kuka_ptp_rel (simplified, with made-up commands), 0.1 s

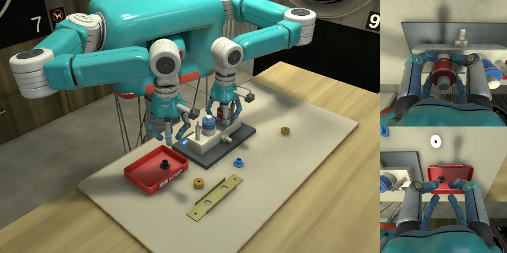R joints 86 58 -64 104 -84 96 5, 464 -206 927, 0 1 -100, -50 -87 -1, 30, tips 0 -21 123, 21 0 123, 0 22 123, -22 0 123. L joints 91 28 -74 101 -90 89 62, 393 16 860, 0 0 -100, 87 -49 0, 36, tips 0 24 123, 24 0 123, 0 -25 124, -25 0 123. Torso joints 345. Base. Camera 1110 -539 1477, -69 42 -58, 52 85 -1

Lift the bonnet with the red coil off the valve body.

R: PTP_REL {A1 0.32, A2 -0.86, A3 -0.10, A4 0.05, A5 -0.03, A6 0.06, A7 0.94}
R: GRIP(29.9)
L: PTP_REL {A1 1.09, A2 0.38, A3 1.02, A4 -0.10, A5 1.36, A6 0.98, A7 -0.11}
L: GRIP(21.0)
